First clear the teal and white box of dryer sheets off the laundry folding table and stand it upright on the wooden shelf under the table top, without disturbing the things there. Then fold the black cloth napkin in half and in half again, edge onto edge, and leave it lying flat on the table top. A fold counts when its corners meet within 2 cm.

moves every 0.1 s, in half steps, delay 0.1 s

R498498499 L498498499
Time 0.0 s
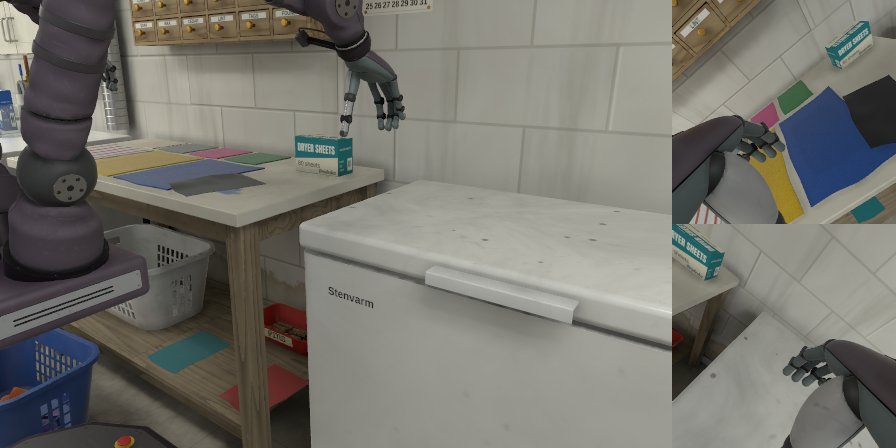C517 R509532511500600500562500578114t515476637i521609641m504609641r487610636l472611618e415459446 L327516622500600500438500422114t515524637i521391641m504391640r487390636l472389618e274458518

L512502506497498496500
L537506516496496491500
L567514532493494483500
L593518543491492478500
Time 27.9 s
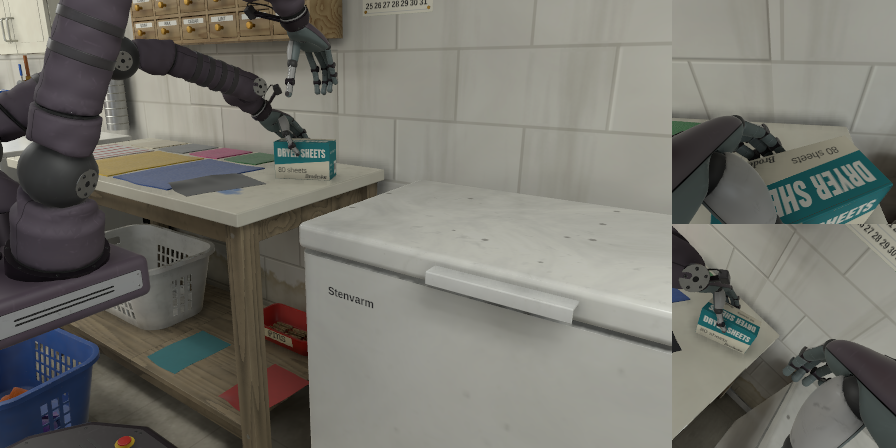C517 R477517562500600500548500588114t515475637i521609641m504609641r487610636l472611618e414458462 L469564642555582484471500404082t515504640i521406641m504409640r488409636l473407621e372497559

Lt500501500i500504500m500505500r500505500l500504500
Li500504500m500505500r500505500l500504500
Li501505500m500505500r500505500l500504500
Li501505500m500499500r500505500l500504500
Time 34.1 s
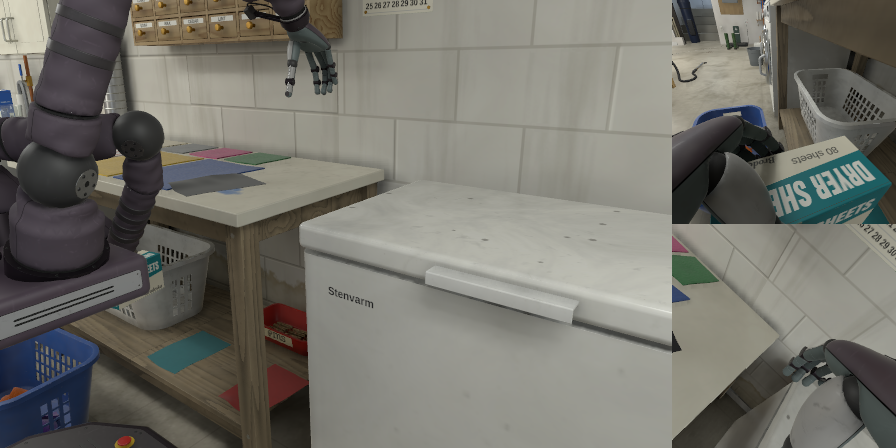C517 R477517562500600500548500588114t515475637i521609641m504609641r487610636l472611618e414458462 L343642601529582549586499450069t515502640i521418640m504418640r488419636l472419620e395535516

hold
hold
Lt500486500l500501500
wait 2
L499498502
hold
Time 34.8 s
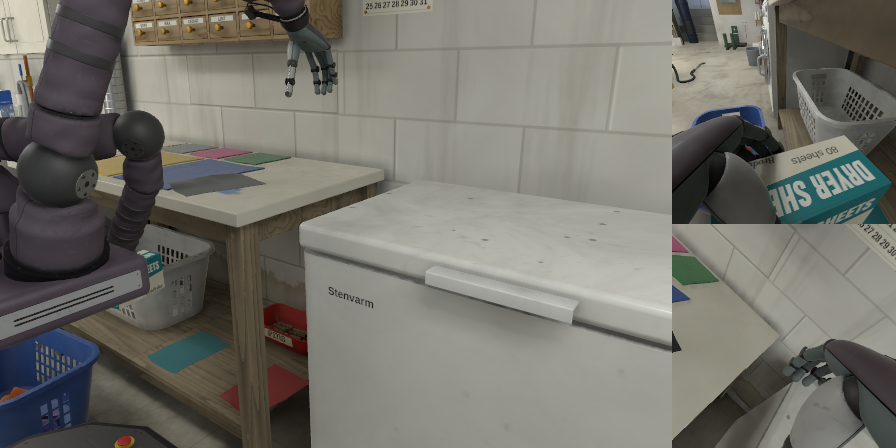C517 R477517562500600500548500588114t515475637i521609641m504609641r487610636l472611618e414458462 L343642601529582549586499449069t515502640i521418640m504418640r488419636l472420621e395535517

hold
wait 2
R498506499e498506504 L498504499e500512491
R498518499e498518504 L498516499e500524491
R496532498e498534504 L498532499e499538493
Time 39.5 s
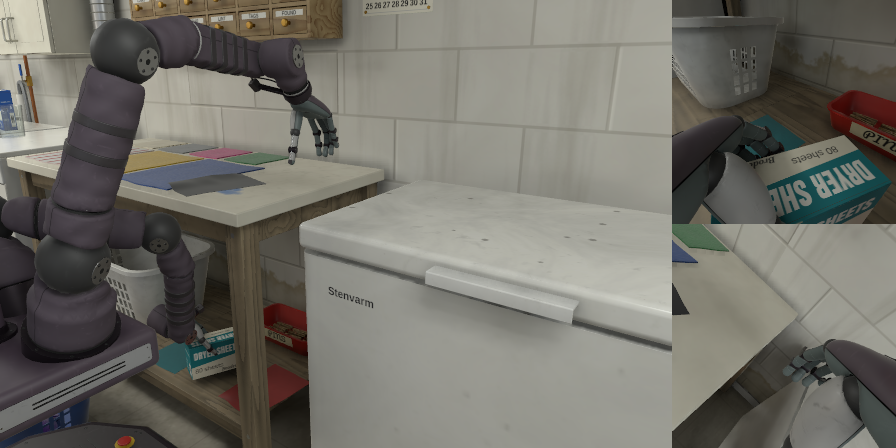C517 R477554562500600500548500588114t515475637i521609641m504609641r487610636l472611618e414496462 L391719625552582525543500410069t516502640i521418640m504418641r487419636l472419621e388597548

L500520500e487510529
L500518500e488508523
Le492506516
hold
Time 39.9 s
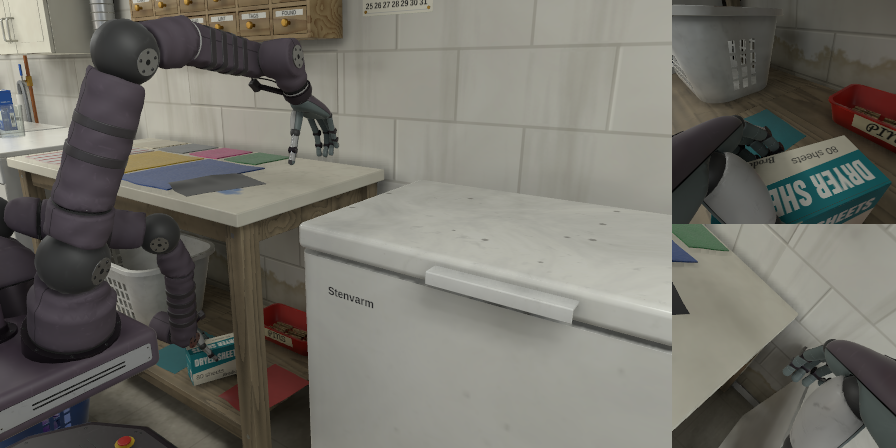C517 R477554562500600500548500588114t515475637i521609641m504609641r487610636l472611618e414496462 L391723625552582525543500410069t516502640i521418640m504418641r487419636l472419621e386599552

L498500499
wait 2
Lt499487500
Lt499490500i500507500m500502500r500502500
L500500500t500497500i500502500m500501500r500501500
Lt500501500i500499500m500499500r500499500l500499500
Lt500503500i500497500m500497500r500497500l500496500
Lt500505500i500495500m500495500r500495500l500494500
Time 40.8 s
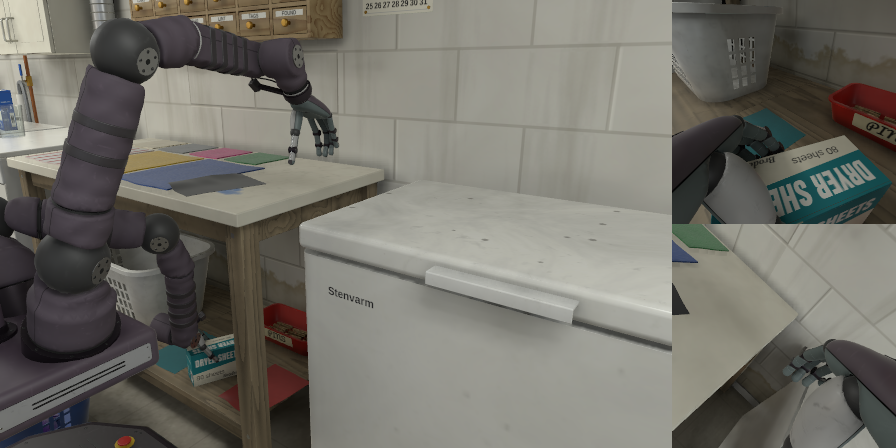C517 R477554562500600500548500588114t515475637i521609641m504609641r487610636l472611618e414496462 L391724625552582525543500410071t516503640i521417641m504417641r487418636l472419621e386599553

Lt500515499i500483500m500484500r500482500l500480500
Lt499512499i500486500r500484500
Lt499505499r500490500
L495496497r500498500
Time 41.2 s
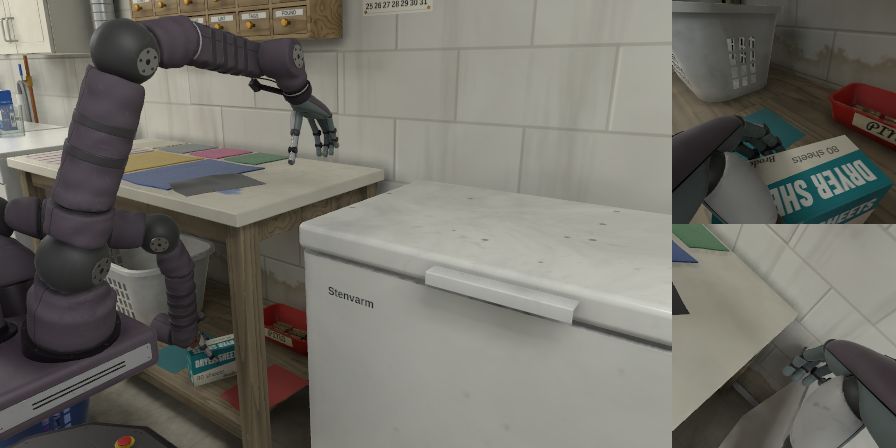C517 R477554562500600500548500588114t515475637i521609641m504609641r487610636l472611618e414496462 L391724625552582525543500410100t515517639i521401641m504402641r487402636l472399621e386599553

L478484486
L456470476
L436454463
L425446453
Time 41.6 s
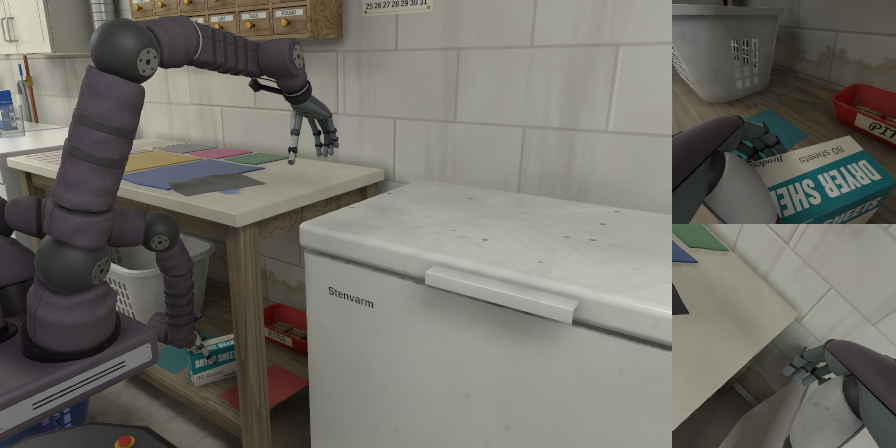C517 R477554562500600500548500588114t515475637i521609641m504609641r487610636l472611618e414496462 L388722623552582525543500410100t515516639i521400641m504400641r487400636l472397621e386597553

L431440441492500507500e514436489
L440434432483502516500e519418476
Re499500502 L454420414471504530500e523384455
L459408394463506542500
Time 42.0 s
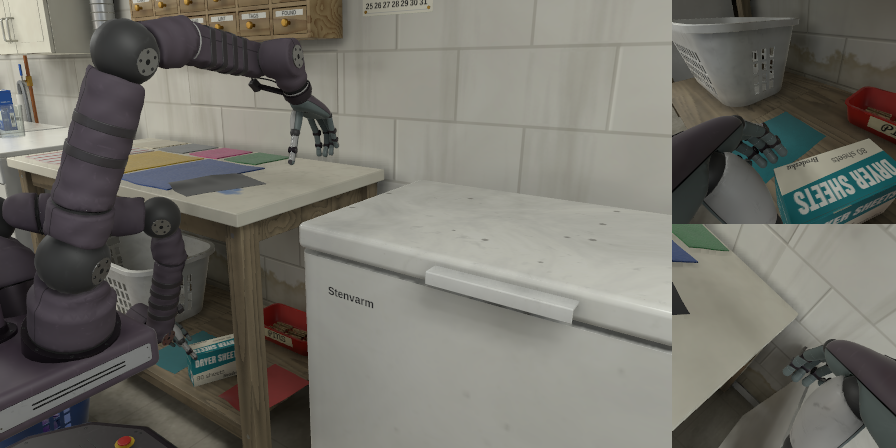C517 R477554562500600500548500588114t515475637i521609641m504609641r487610636l472611618e414496462 L375711612547586520543498410101t515516639i521400641m504400641r487400636l472397621e390581550

L463398383458506548500
L459394381454506551500
L447388397452508550500
L430382422454510546500
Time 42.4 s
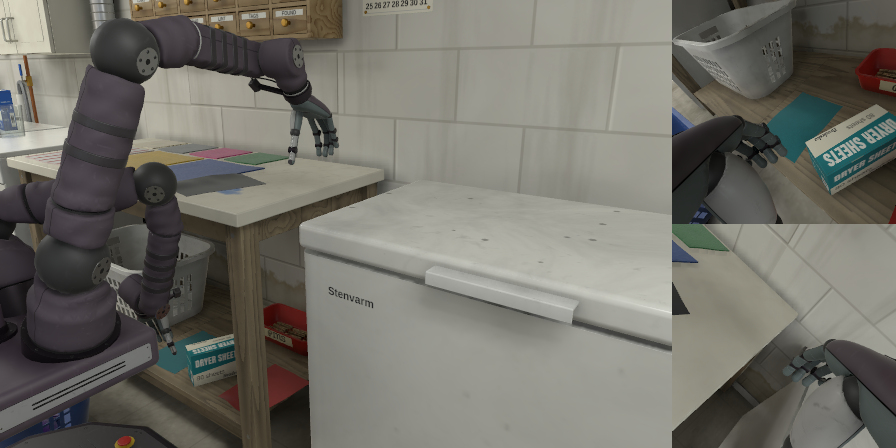C517 R477554562500600500548500588114t515475637i521609641m504609641r487610636l472611618e414496462 L367695592522598496542487410101t515516639i521400641m504400641r487400636l472397621e391556533

L409380463462516530500
L390382500473522513500
L377388534479524501500
R496498500 L375392553485524495500
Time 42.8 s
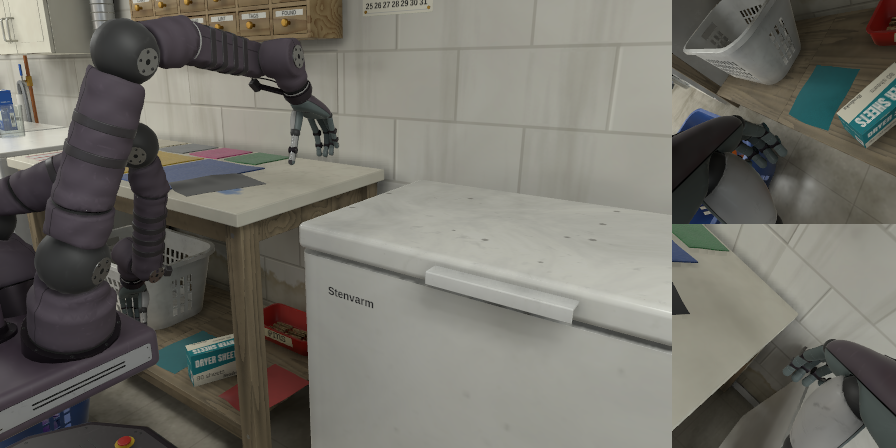C517 R477554562500600500548500588114t515475637i521609641m504609641r487610636l472611618e414496462 L353677585504597477537477410101t515516639i521400641m504400641r487400636l472397621e384538536

L375396560486522493500
L374396562488520494500
L375396565488520494500
L376396563488520494500
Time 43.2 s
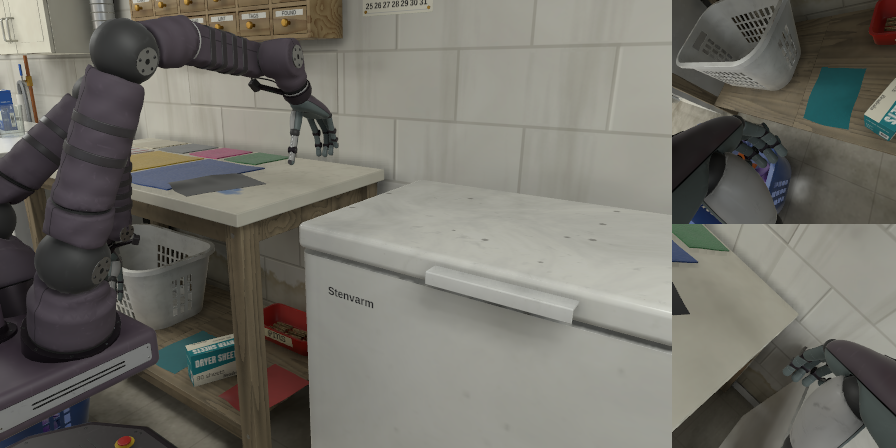C517 R477554562500600500548500588114t515475637i521609641m504609641r487610636l472611618e414496462 L333658594504595468524468408101t515516639i521400641m504400641r487400636l472397621e356515556

L375398565488520494500
L374398562488520494500
L374398562489520495500
L374396562488520496500e322474466
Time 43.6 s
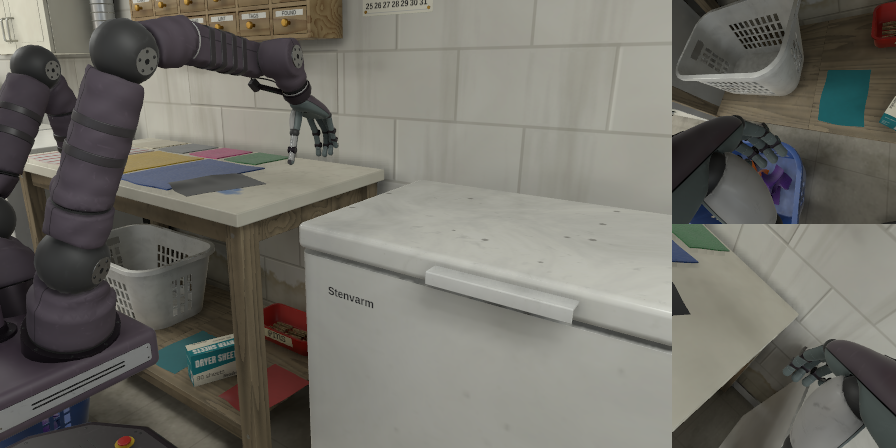C517 R477554562500600500548500588114t515475637i521609641m504609641r487610636l472611618e414496462 L312641605503592460511460409101t515516639i521400641m504400641r487400636l472397621e323501558

L378394564487522495500e343490470
L381388563488522494500e376502475
L396374559492526485500e407504475
R497500501 L417360552499530475500e436504476
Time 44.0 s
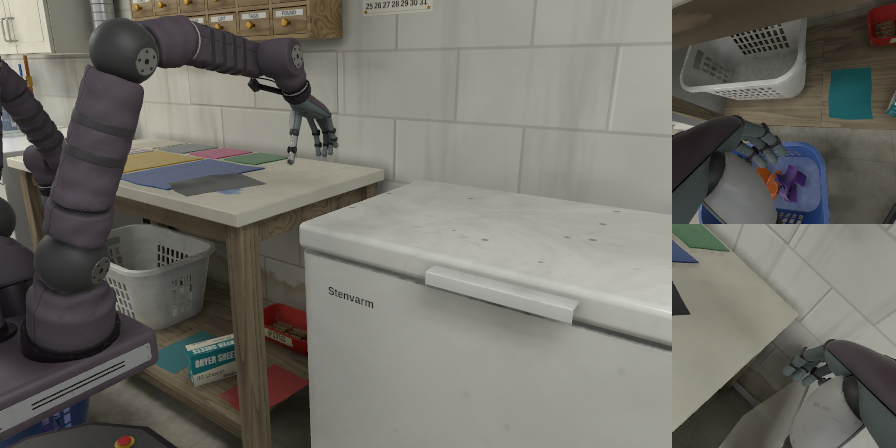C517 R477554562500600500548500588114t515475637i521609641m504609641r487610636l472611618e414496462 L291623616501588453498453412101t515516639i521400641m504400641r487400636l472397621e295498553

R480502517500498500500 L443346545506536462500e451502477
R458506535500496500500 L467338539512540454500e471502487
R433510558500494500500 L485332535515542447500e491504504
R415512571500492500500 L500330531517544444500e515506528
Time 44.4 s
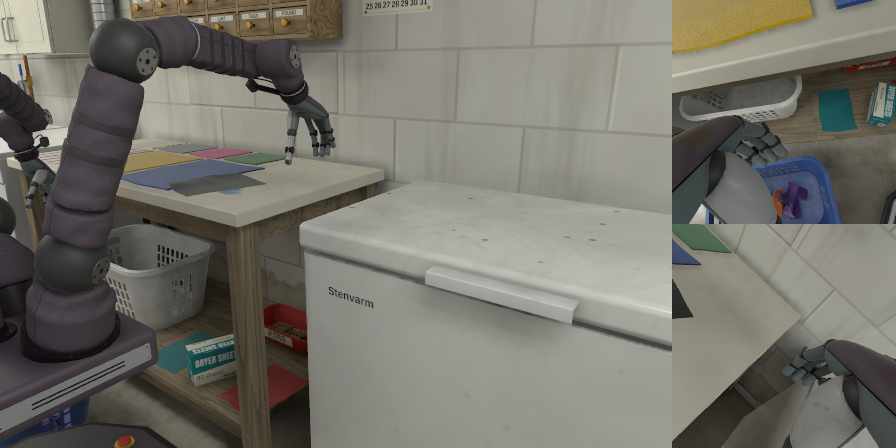C517 R474555565500600500547500588114t515475637i521609641m504609641r487610636l472611618e414496464 L279598625508588454473458414101t515516639i521400641m504400641r487400636l472397621e284498549

R405514582503492499500 L515338528517544444500e528512550
R401514584503492499500 L529354523519544445500e530518560
R399514584503492499500 L551382515524544449500
R399514585500492500500 L569410506530546455500
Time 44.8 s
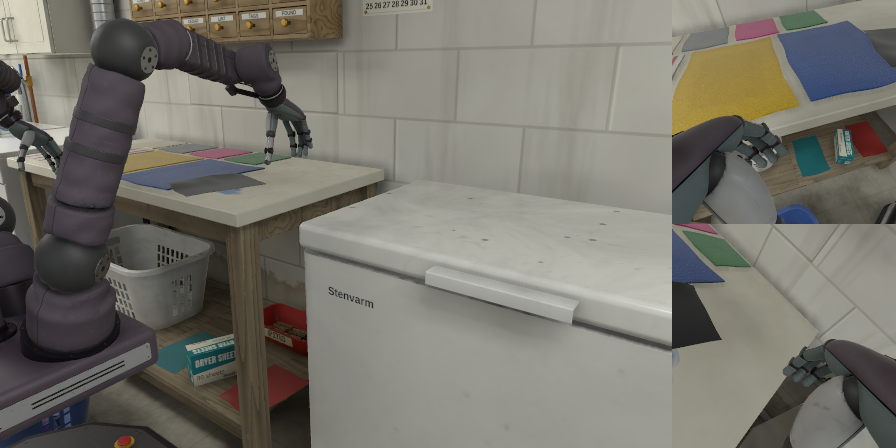C517 R459557579500600501543500590114t515475637i521609641m504609641r487610636l472611618e411495470 L281570631525588460441481421101t515516639i521400641m504400641r487400636l472397621e287500554

R399514585500492500500 L592440495538546461500
R399514584500492500500 L606464489544546466500
R401514584502492501500 L621482483547544470500
R401514584503492499500 L628492477548544471500
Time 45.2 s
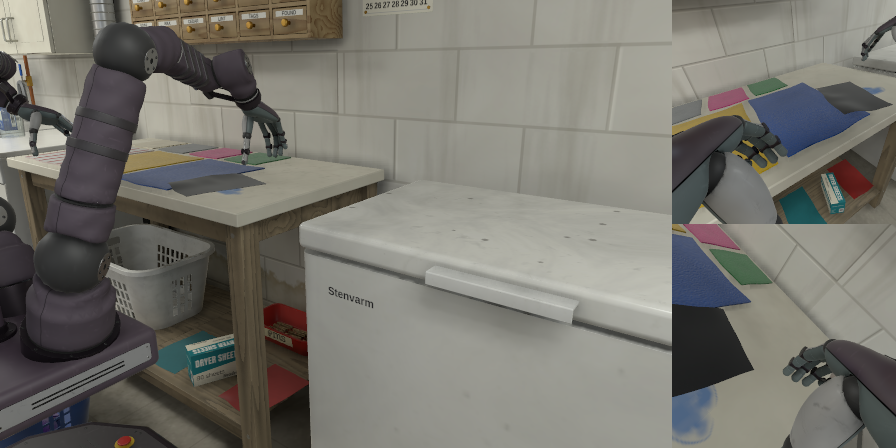C517 R439560596500600500538500592114t515475637i521609641m504609641r487610636l472611618e407497483 L298557631538588472419516443101t515516639i521400641m504400641r487400636l472397621e285499551

R400514586503492499500 L635498477550542472500
R399514584503492499500 L635500477550542472500
R402514583502492501500 L631502477550542472500
R407514576500492500500 L625502478548542473500
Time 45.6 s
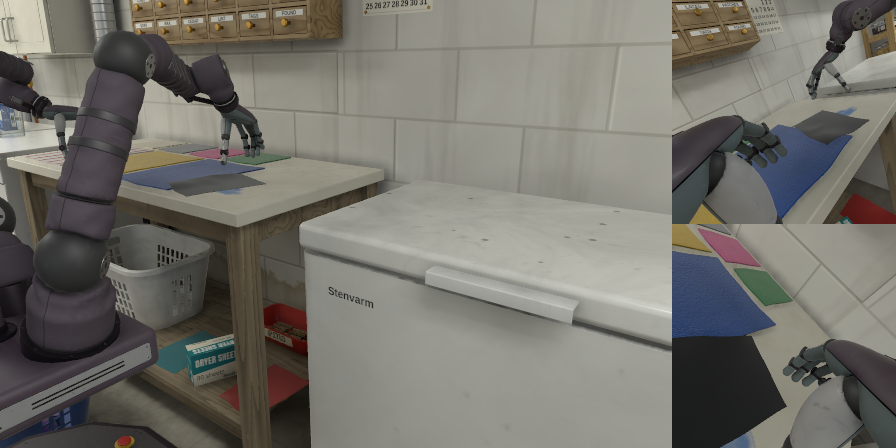C517 R422563611500600501534499594114t515475637i521609641m504609641r487610636l472611618e401500495 L321557629547587487413543474101t515516639i521400641m504400641r487400636l472397621e283498547

R423512564500492500500 L606502482539534477500
R440508548 L580500484530526481500
R466504528 L547498490519516489500
L522498493
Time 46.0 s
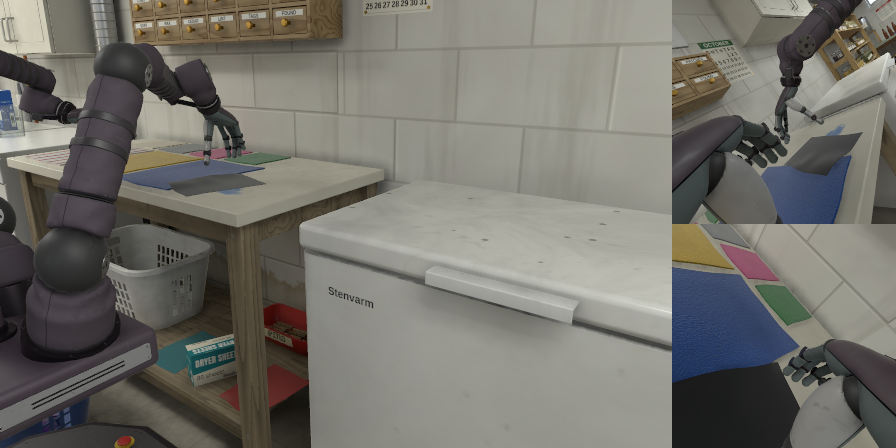C517 R411565621500600500530500595114t515475637i521609641m504609641r487610636l472611618e397503503 L337557627556583495417556500101t515516639i521400641m504400641r487400636l472397621e285498548

hold
hold
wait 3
R502498496 L502498496
R504496497 L503498495
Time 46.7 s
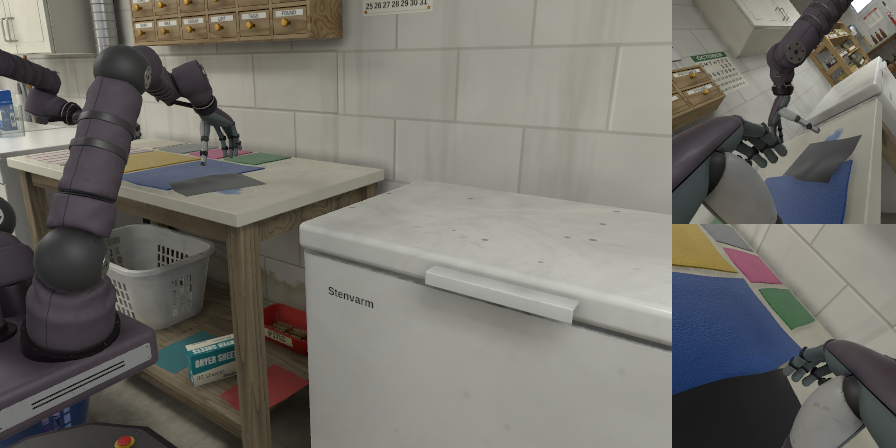C517 R409565623500600501530499595114t515475637i521609641m504609641r487610636l472611618e396504504 L340557626557582496418558505101t515516639i521400641m504400641r487400636l472397621e285498549

hold
hold
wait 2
Lt500501500i499499500m500508499r500502500
Lt500504500i497496500m500531491r500523497l500510502
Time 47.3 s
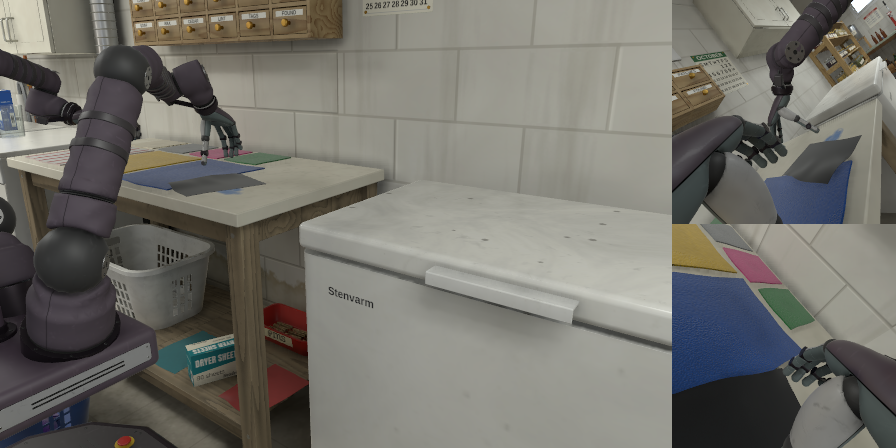C517 R409565623500600501530499595114t515475637i521609641m504609641r487610636l472611618e396504504 L340557626557582496418558505101t515516639i521400641m504400641r487400636l472397621e285498548

Lt500506499i495492500m501554468r502554478l500544498
Lt500507498i495492499m502550453r503560450l502567472
Li497495500m499528454r503538448l505552447
Li497499500r502512463l504520449
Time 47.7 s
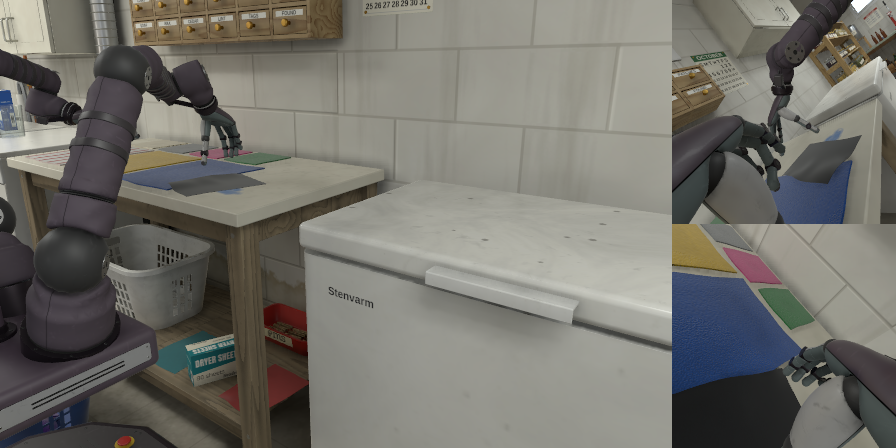C517 R409565623500600501530499595114t515475637i521609641m504609641r487610636l472611618e396504504 L340557626557582496418558505083t515522638i518391641m505457607r489457609l473448615e285498548

Lm502501490l503502476
Lm501500497r500500493l502500493
Lr500499497l501500497
Ll500499497
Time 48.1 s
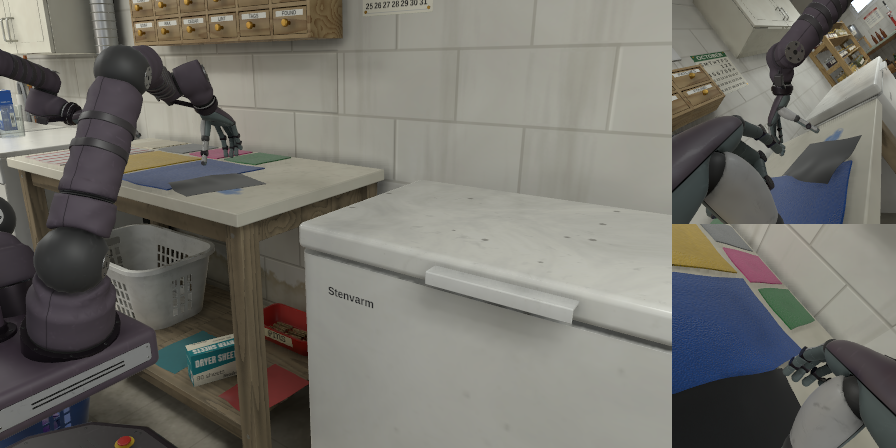C517 R409565623500600501530499595114t515475637i521609641m504609641r487610636l472611618e396504504 L340557626557582496418558505082t515525637i515391641m507465580r491468571l478469565e285498548

Rm500497500
Ri498500500m500478496r500485501l500496502
Ri496500500m501440476r500454491l499466508
Ri495500500m502438455r503429459l501430491
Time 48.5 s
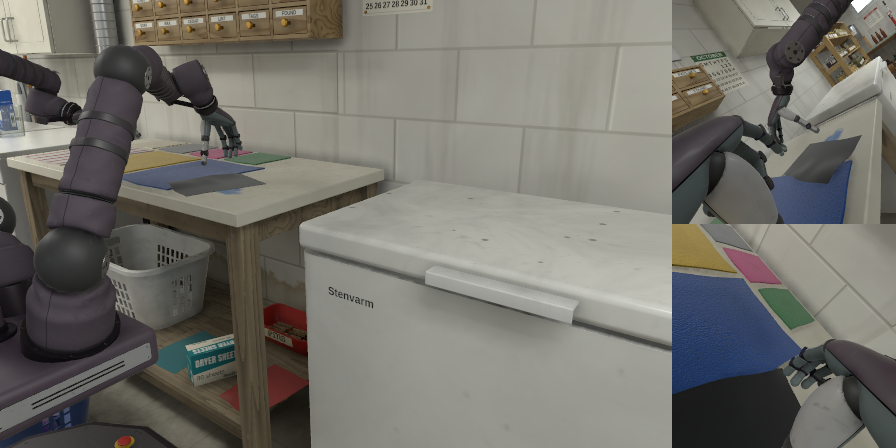C517 R409565623500600501530499595103t515475637i518609641m504576633r487587635l471598623e396504504 L340557626557582496418558505082t515525637i515391641m507465580r491468570l478468563e285498548

Rm502458452r504444443l505429455
Rm502486471r503475455l506465442
Rr501496480l503495459
Rm500499493r500499492l502501487
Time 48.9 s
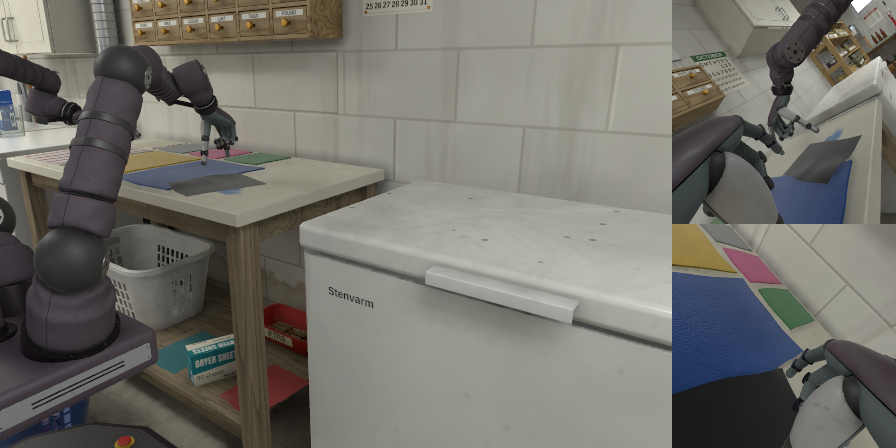C517 R409565623500600501530499595082t515475637i515609641m507535585r491531577l477531567e396504504 L340557626557582496418558505082t515525637i515391641m507465580r491468570l478468563e285498548

Rr500501494l501500495
Rr500501495
Rm500500499
hold
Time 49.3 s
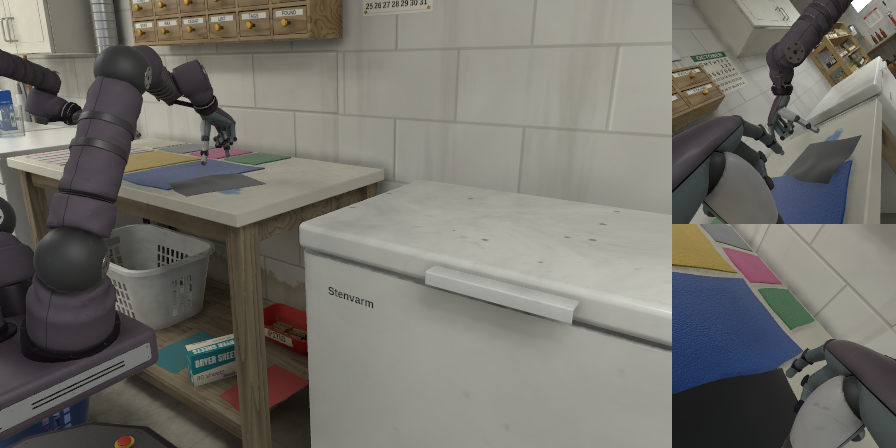C517 R409565623500600501530499595082t515475637i515609641m506535580r491532570l478531563e396504504 L340557626557582496418558505082t515525637i515391641m507465580r491468570l478468563e285498548

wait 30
R500502496 Lt501497501i500501500
R499524493 Lt501482502i500512500
R497548492 Lt500482502
R497564492 Lt500485501i500511500
R498562495 Lt500487500i500512500
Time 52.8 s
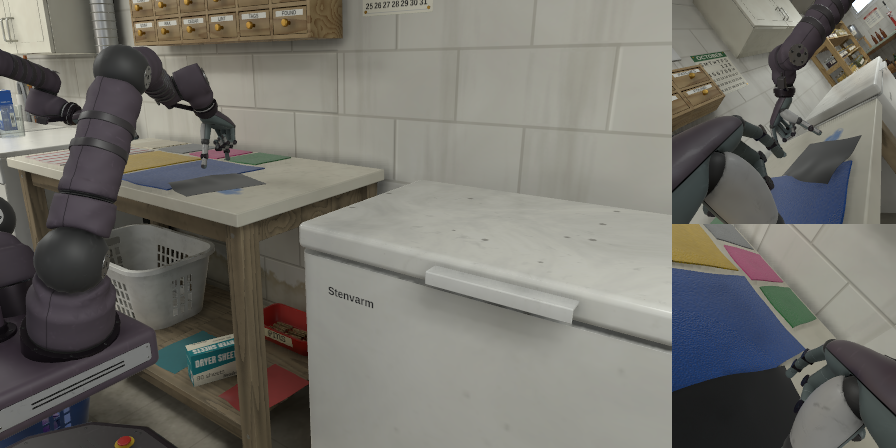C517 R409570622500600501530499595082t515475637i515609641m506535580r491532570l478531563e396504504 L340557626557582496418558505059t515507639i515402641m507465580r491468570l478468563e285498548

R498554495 Lt500488500i500512500
R500544496 Lt500490500i500512500
R501534498 Lt500498500i500512500
R501526498 Li500506500
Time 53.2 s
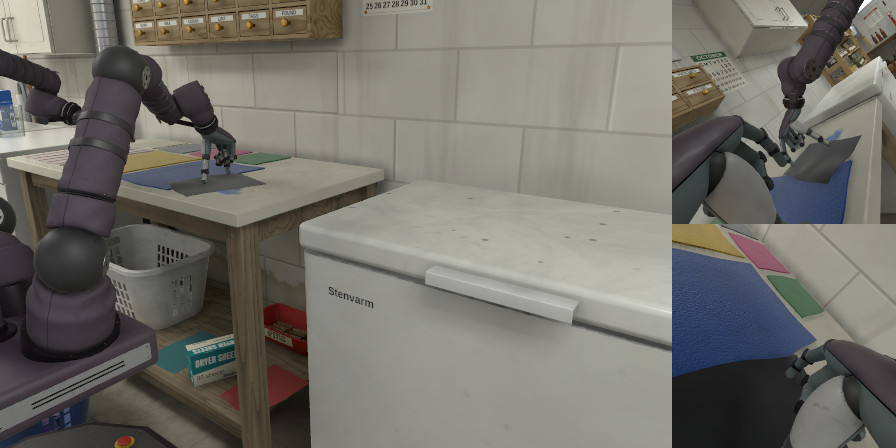C517 R408579622500600501530499595082t515475637i515609641m506535580r491532570l478531563e395505505 L340557626557582496418558505037t515494640i515418641m507465580r491468570l478468563e285498548

Lt500501500i500505500
R500510496500500500500 Li500503500
Lt500498500
Lt500496500
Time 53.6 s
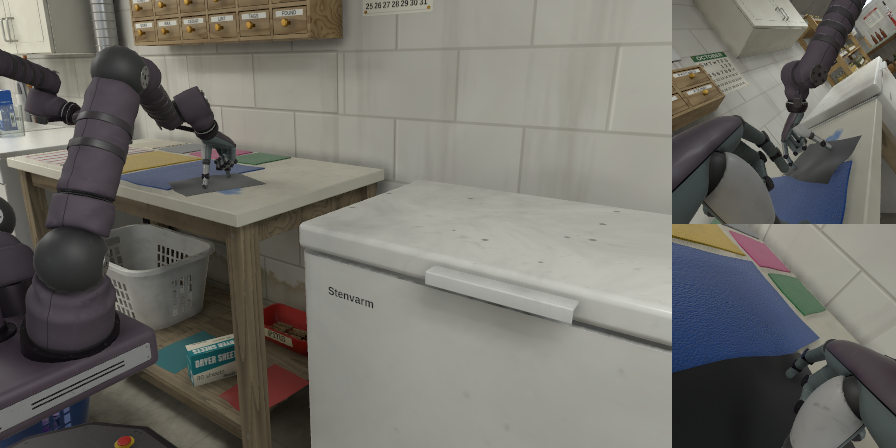C517 R408581622501600502530498595082t515475637i515609641m506535580r491532570l478531563e395504505 L340557626557582496418558505035t515494640i515424641m507465580r491468570l478468563e285498548

Ri500501499 Lt500494500i500508499m500500499r500500499l500500499
Lt500498500i500501500m499500500r500501500l500501500
R504508493 Lt500494499i500507498m500500499r500500499l500500499
R506504488500500500500i500501500 Lt500501500i500496500m500500501r500500501l500500501
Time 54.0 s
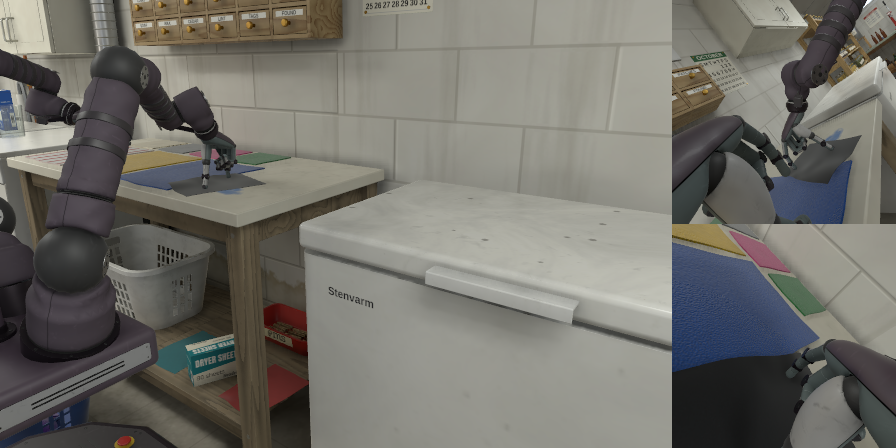C517 R408581622501600502530498595082t515475637i515609640m506535580r491532570l478531563e395504505 L340557626557582496418558505027t515489640i515429640m507465580r491468570l478468562e285498549

R512504477500498500500
R521504463500496500500i500500501
R529506452500492500500
R537506440500490500500i500498501 Ll500500499
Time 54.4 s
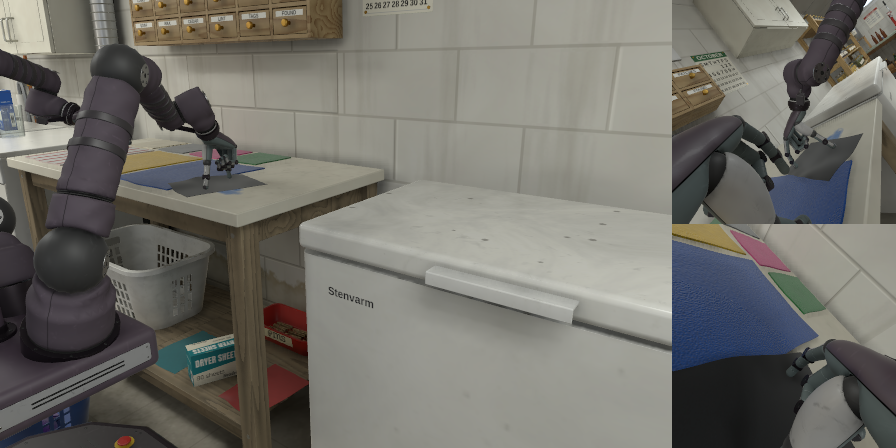C517 R410581620500600502529498596083t516475637i515611640m506535580r491532570l478531563e396503503 L340557626557582496418558505029t515490640i515426640m507465580r491468571l478468563e285498548

R541506436500488500500
R543506432500488500500t498501500
R544506430500488500500i500498500
R544506430500488500500t497502501i499497501
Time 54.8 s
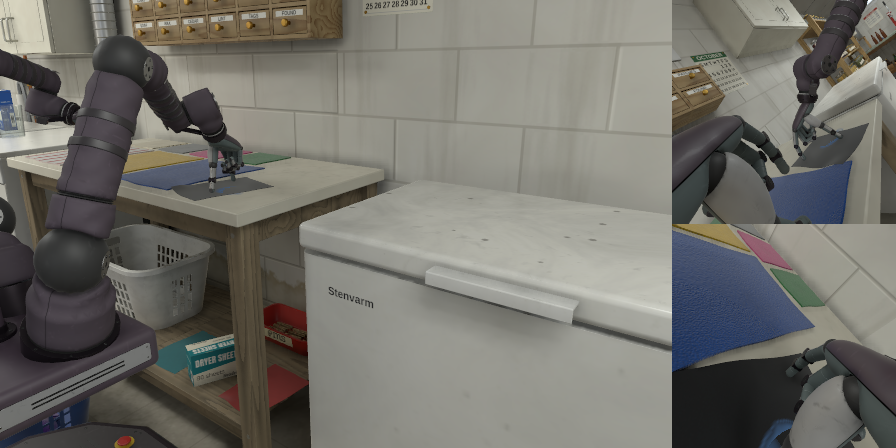C517 R416581610500600502523498597084t516474637i515611640m506535580r491532570l478531563e401500495 L340557626558582496418558505030t515490640i515426640m507465580r491468571l478468562e285498548

R544506430500488500500
R544506430500488500500t497503501
R545508429500488500500i500497500
R545508429500488500500
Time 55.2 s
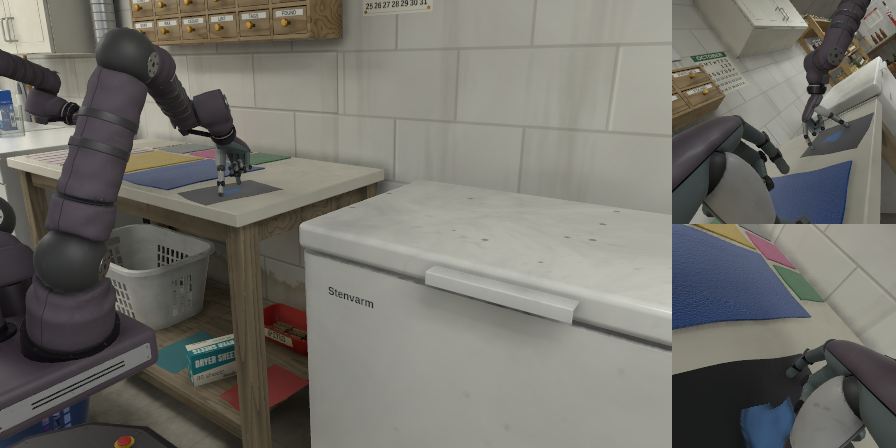C517 R424581598500600503515497599082t515476637i515610641m506535580r491532570l478531563e408497482 L340557626558582496418558505030t515491640i515426640m507465580r491468571l478468562e285498549

R545508429500488500500
R544506430500488500500
R542506430500488500500t499501500
R542506430500488500500
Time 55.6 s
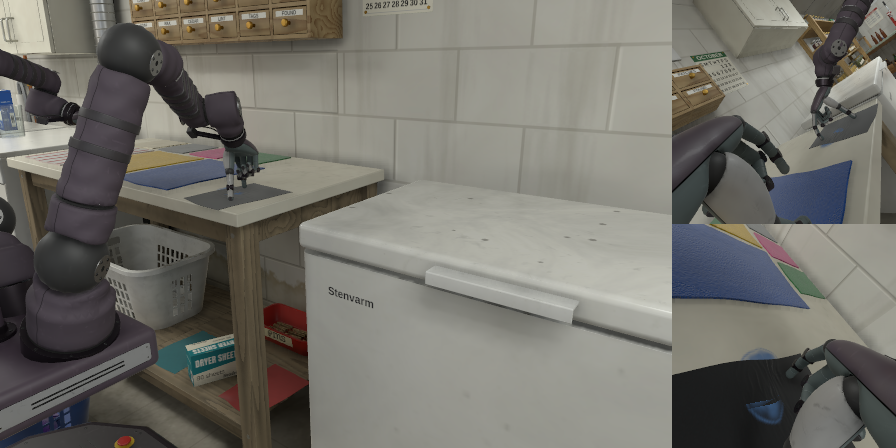C517 R431581587500600502508498600081t514476637i515609640m506535580r491532570l478531563e412496473 L340557626557582496418558505030t515491640i515426640m507465580r491468571l478468562e285498549

R541506431500488500500
R538506438500490500500
R529506452502492501500t499500500i500499501
R518506469
